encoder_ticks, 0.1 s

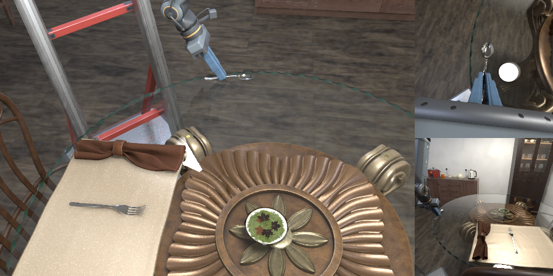R joints -37 63 139 -2 -52 167, 333 256 778, 40 33 -86, 76 -65 10, 7. Torso joints 782. Camera 1199 -381 1603, -58 38 -73, 58 81 -4
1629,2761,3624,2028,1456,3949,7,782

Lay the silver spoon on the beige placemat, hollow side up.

1637,2717,3649,2022,1477,3947,0,782
